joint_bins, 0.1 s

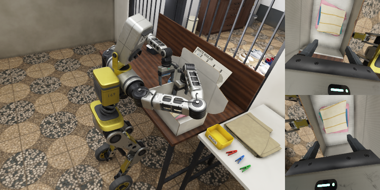R joints 106 56 -89 120 107 -94 -27, 363 -193 996, 0 7 -100, 100 3 0, 90. L joints 109 19 -93 107 108 -74 -1, 358 -39 993, 1 -24 -97, -100 -4 0, 90. Torso joints 356. Base. Camera -396 -924 1824, 41 64 -64, 87 -48 8

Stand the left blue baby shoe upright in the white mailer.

128 128 128 128 128 128 128 210 129 134 126 131 129 125 137 201 128 128 128 128
